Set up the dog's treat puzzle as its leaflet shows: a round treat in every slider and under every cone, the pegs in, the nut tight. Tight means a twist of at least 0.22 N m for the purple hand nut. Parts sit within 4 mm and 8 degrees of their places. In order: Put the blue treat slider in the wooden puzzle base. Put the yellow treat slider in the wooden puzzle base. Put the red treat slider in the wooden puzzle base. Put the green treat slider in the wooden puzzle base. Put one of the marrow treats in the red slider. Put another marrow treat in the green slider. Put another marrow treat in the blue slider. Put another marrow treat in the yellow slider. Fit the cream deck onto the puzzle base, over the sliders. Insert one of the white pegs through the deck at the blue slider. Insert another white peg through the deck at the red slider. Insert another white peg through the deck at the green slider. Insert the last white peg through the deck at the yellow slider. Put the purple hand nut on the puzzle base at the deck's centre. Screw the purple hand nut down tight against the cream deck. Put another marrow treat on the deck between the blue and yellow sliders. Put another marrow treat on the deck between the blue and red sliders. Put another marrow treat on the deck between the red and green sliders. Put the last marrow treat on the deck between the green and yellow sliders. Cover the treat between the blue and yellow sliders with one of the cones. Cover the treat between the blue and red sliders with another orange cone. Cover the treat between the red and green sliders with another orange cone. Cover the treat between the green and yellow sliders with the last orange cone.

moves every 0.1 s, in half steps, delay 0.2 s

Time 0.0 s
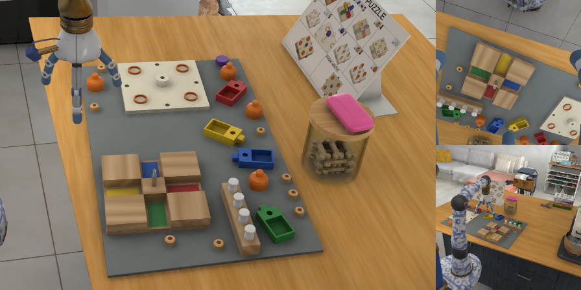C540 R450706529501600500491500600142t500418647i571541647m429541647e373655504

hold
R507504492500504500500t500506500i495497500m505497500
R517510483500510500500t500512500i490494500m510494500
R537518467500518500500t500511500i490494500m510494500
R554528452500526500500t500509499i491495499m509495499
R567536439500532500500t500506500i491495500m509495500
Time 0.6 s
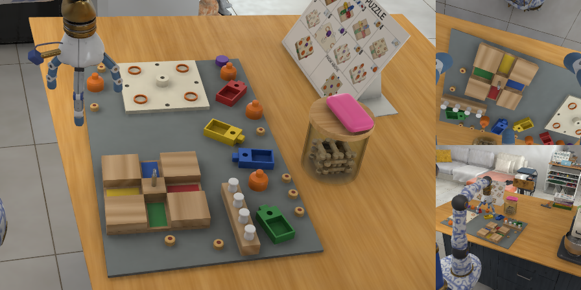C540 R452707526501600500496500600130t500427647i563536647m437536647e374655504

R571538433500534500500t500505500i490495500m510495500
R576540430500536500500t500506500i490494500m510494500
R576542428500538500500t500507500i490494500m510494500
R578542428500538498500t500508500i490494500m510494500
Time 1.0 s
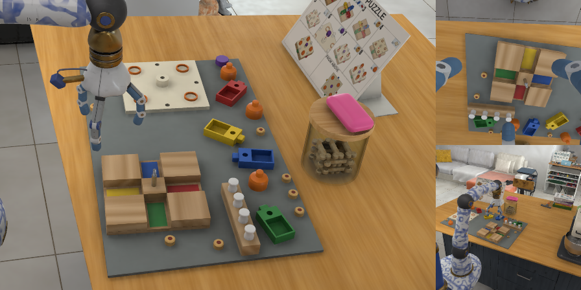C540 R466715513500600500520500598107t500436647i552530647m448530647e384657505

R576542428498538498500t500508500i491495500m509495500
R575540432498538498500t500508500i496498500m504498500
R573538435500536498500t500508500i497498500m503498500
R563534441500530498500t500508500i498499500m502499500
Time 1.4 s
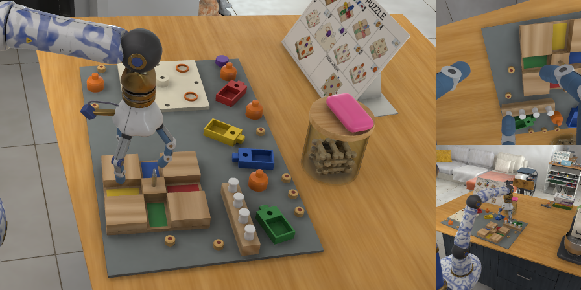C540 R482724497499600500546500589083t500445647i540523647m460523647e400662504

R552528450498526500500t500502500i494496499m506496499
R539520465498520498500t500512498i481489495m519489495
R526514478500512498500t500501500i499499500m501499500
R513506487500506498500t500501500i505503501m495503501
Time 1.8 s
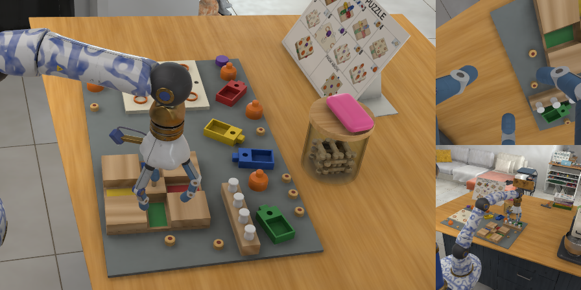C540 R495731486499600500564501576071t500453647i536521646m464521646e415671501

R504502494i510506502m490506502
hold
hold
hold
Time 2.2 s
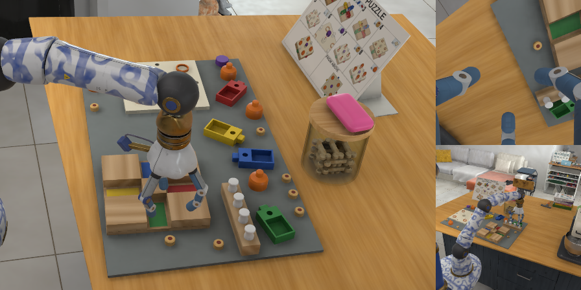C540 R497732483500600500568500574070t500456646i537521646m463521646e418673500

R500504500
R500516500e502520502
R500532500e502538502
R500546502e502546502
R500554500e500544500
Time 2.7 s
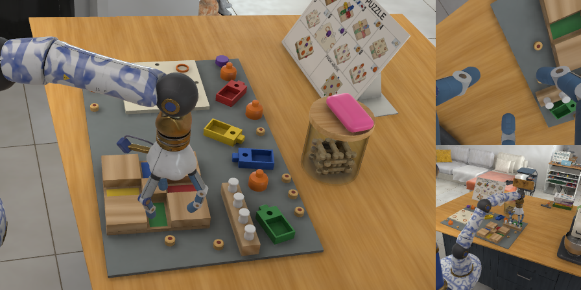C540 R497734483500600500568500574072t500456646i538522646m462522647e418675500

R500552500e500544500
R500548500e500544500
R500542502e500544500
R500540500e500544500
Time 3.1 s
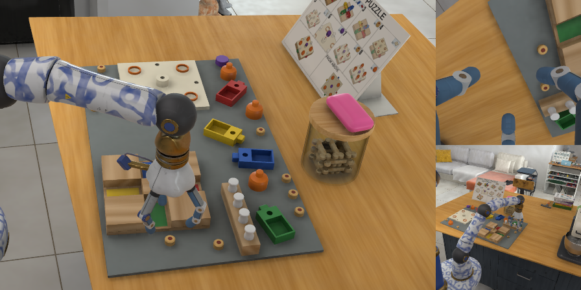C540 R498745483500600500567500574072t500456646i538522646m462522647e418684500

R500534500e500544500
R500520500e502532500
hold
hold
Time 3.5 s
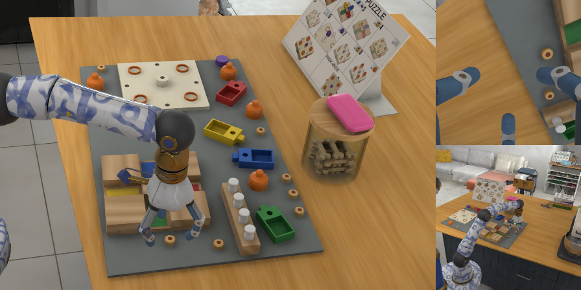C540 R498753483500600500567500574072t500456646i538522646m462522647e418694500

hold
hold
hold
B502502501
